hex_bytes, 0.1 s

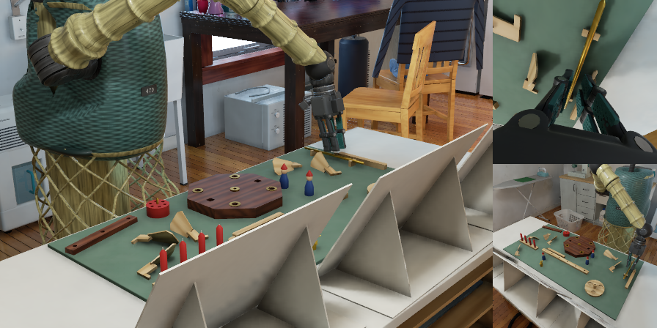R 243 642 1937, 18 97 -18, 69 0 72, 18. Base. Camera 702, -1 34 94, 100 2 0

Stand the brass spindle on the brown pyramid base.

8037FF811800800800D6D800800800
